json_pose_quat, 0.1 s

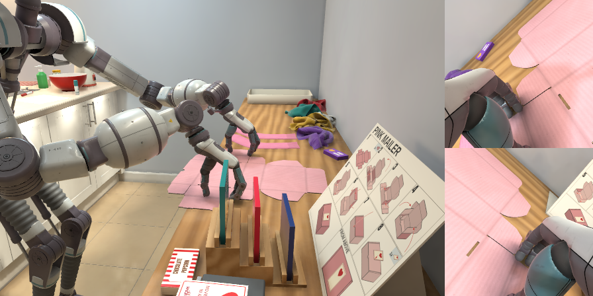R 779 -186 25, -8 -11 -99, 100 -4 -8, 60, tips 21 17 153, 30 97 154, 6 98 154. L 796 220 26, -8 13 -99, -100 2 8, 61, tips 21 -17 153, 30 -99 155, 6 -99 155. Base. Camera 935 -1097 476, -15 94 -32, 99 16 -1
{"right": {"position": [0.779, -0.186, 0.025], "rotation": [0.010, 0.717, 0.694, -0.069], "gripper": 0.060, "thumb": [0.021, 0.017, 0.153], "index": [0.030, 0.097, 0.154], "middle": [0.006, 0.098, 0.154]}, "left": {"position": [0.796, 0.220, 0.026], "rotation": [0.016, -0.697, 0.713, 0.074], "gripper": 0.061, "thumb": [0.021, -0.017, 0.153], "index": [0.030, -0.099, 0.155], "middle": [0.006, -0.099, 0.155]}, "base": [0.000, 0.000, 0.000]}

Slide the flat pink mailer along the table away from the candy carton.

{"right": {"position": [0.760, -0.186, 0.025], "rotation": [0.007, 0.719, 0.691, -0.074], "gripper": 0.061, "index": [0.030, 0.098, 0.155]}, "left": {"position": [0.778, 0.220, 0.025], "rotation": [0.011, -0.693, 0.717, 0.077], "thumb": [0.022, -0.018, 0.154], "index": [0.030, -0.097, 0.155], "middle": [0.006, -0.098, 0.154]}}
